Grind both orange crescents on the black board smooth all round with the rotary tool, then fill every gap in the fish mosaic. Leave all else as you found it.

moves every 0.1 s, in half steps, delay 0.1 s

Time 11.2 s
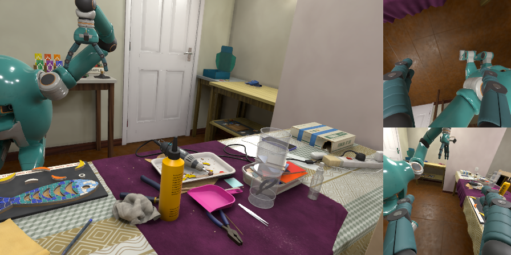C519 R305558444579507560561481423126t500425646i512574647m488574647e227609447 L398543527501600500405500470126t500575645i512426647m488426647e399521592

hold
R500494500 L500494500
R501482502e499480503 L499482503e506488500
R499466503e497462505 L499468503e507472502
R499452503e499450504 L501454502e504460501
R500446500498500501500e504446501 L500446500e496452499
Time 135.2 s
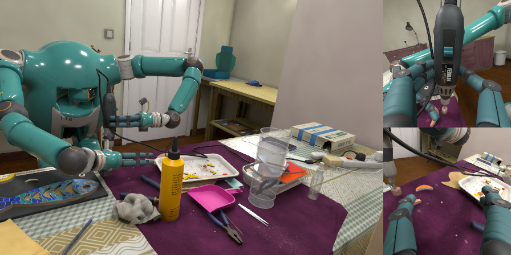C519 R460605453547532583587469463126t500428647i512574647m488574646e372574444 L437579474413496451451524584039t500528645i512472646m488472646e506535560

Rt500492496
Rt500491496
Rt500491496
Rt500491496
Rt500490496
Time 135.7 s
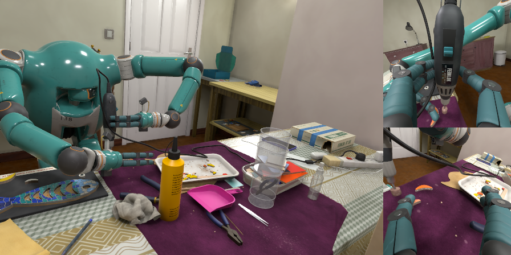C519 R461605453547532583587468463126t500427646i512574647m488574646e372574444 L437579474413496451451524584039t500528645i512472646m488472646e506535560

hold
Rt500490495
hold
hold
Rt500490495
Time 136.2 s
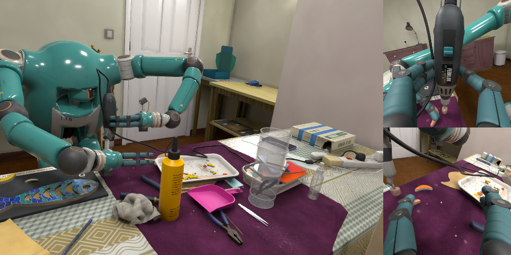C519 R461605453547532583587468463126t500426646i512574647m488574646e372574444 L437579474413496451451524584039t500528645i512472646m488472646e506535560

Rt500489495
Rt500491496
hold
R497524499493498492500t500494497
Rt500495498
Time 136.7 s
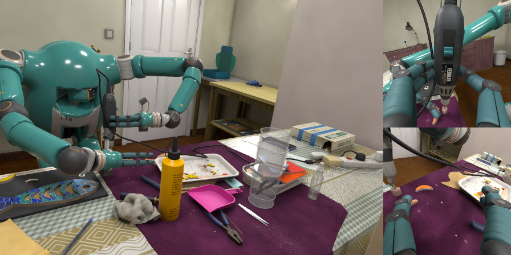C519 R461604453547532583587469463126t500422644i512574647m488574646e372574444 L437579474413496451451524584039t500528645i512472646m488472646e506535560

hold
Rt500496498
Rt500496498
Rt500497498
Rt500497499
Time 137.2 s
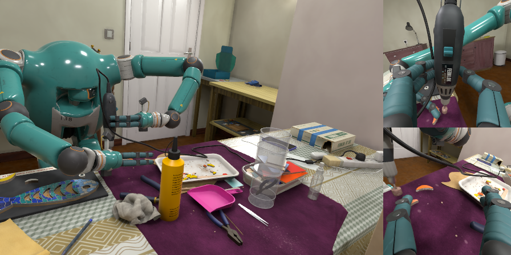C519 R460604453546532583588469463126t500423644i512574647m488574646e372574445 L437579474413496451451524584039t500528645i512472646m488472646e506535560

Rt500497499
Rt500497499
Rt500498499
R501524496
hold
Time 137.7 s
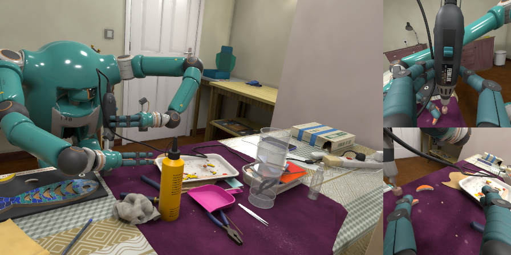C519 R460605453546532583588469464126t500423645i512574647m488574646e372574445 L437578474413496451451524584039t500528645i512472646m488472646e506535560

R503524497t500498499
R503524497
hold
R503524495t500499500
hold
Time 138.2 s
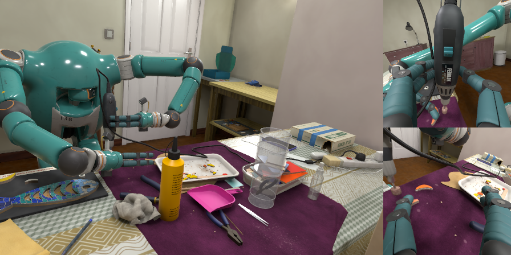C519 R461605453546532583588469463126t500424645i512574647m488574646e373573445 L437578474413496451451524584039t500528645i512472646m488472646e506535560

R503524495
hold
hold
Rt500495498
hold
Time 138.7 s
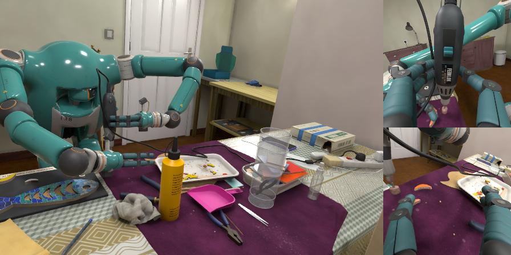C519 R461605452546531583588469463126t500427646i512574647m488574646e375573446 L437578474413496451451524584039t500528645i512472646m488472646e506535560

hold
Rt500495497
Rt500494497
hold
hold
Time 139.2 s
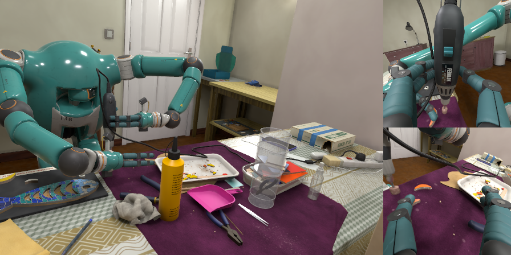C519 R461605452546531583588468463126t500426646i512574647m488574646e375573446 L437578474413496451451524584039t500528645i512472646m488472646e506535560

hold
Rt500493497
hold
hold
hold
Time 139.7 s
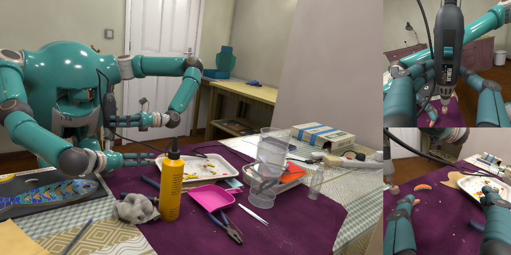C519 R461605452546531583587468463126t500426646i512574647m488574646e375573446 L437578474413496451451524584039t500528645i512472646m488472646e506535560

Rt500493497
hold
hold
Rt500493497
hold
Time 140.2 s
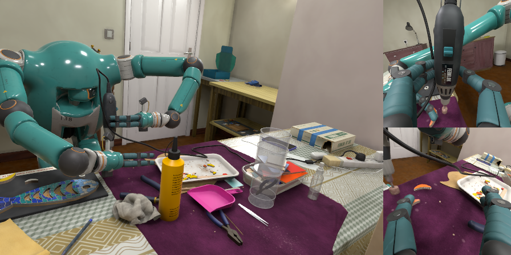C519 R461605452546531583587468463126t500426646i512574647m488574646e375573446 L437578474413496451451524584039t500528645i512472646m488472646e506535560

hold
Rt500492497
hold
hold
hold
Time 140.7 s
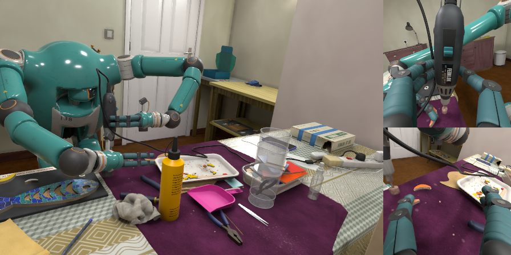C519 R461605452546531583587468463126t500425646i512574647m488574646e375573446 L437578474413496451451524584039t500528645i512472646m488472646e506535560

hold
hold
Rt500492496
hold
Rt500492495 L501502496
